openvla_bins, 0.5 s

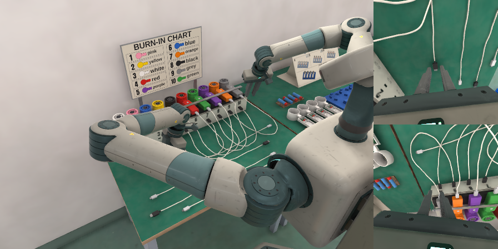R 325 -158 1288, -1 50 87, -99 13 -9, 25. L -83 179 1102, -20 85 49, 49 52 -70, 29. Base. Camera 1657, -5 -78 -62

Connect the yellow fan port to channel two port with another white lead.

154 153 106 126 184 174 50 128 128 128 128 128 128 58 128 128 128
